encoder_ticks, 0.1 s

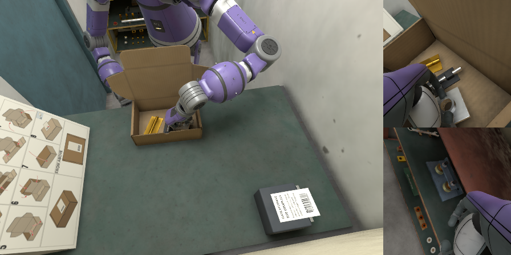R joints 31 30 -60 88 14 -45 -6, 310 -101 575, 0 -33 -94, 50 82 -28, 16, tips 17 25 106, 17 69 108, 6 44 74, -10 40 66. L joints 62 62 -48 110 84 -77 -38, 396 243 873, -15 24 -96, -21 94 26, 12, tips 17 -27 107, 18 -65 107, 7 -44 63, -10 -43 56. Torso joints 446. Base. Camera 791 442 1557, -49 -20 -85, -34 94 -3
2401,2384,1370,3046,2209,1533,1980,16,17,25,106,17,69,108,6,44,74,-10,40,66,2749,2755,1508,3300,3008,1169,1617,12,17,-27,107,18,-65,107,7,-44,63,-10,-43,56,446,0,0,2048

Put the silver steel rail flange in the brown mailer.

2401,2384,1370,3045,2208,1533,1981,16,17,26,106,16,69,108,6,44,74,-10,40,66,2750,2750,1502,3297,2996,1165,1620,14,17,-26,106,18,-67,107,7,-44,64,-10,-42,56,446,0,0,2048
